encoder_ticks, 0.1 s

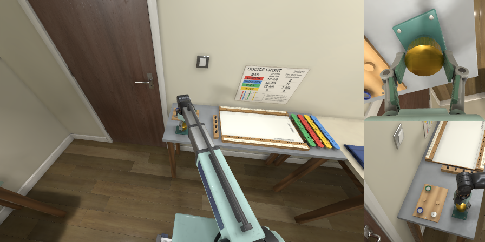R joints -22 90 124 124 0 -90 131, 710 260 59, 0 0 -100, -94 33 0, 59. Torso joints 601. Camera 35 180 792, 70 9 -71, 13 -99 0
1803,3068,124,124,2046,1029,3538,59,601

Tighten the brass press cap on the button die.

1803,3068,124,124,2049,1030,3557,45,601
